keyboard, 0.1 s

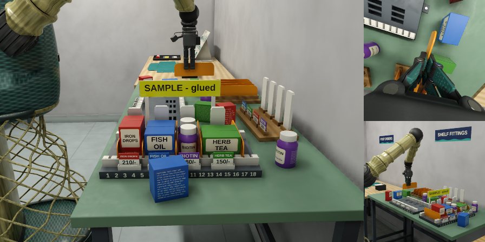R 33 226 1414, 0 100 1, -3 -1 100, 2. Base. Camera 384, 0 33 94, 100 1 0

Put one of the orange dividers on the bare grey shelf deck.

> a23 s15 x2
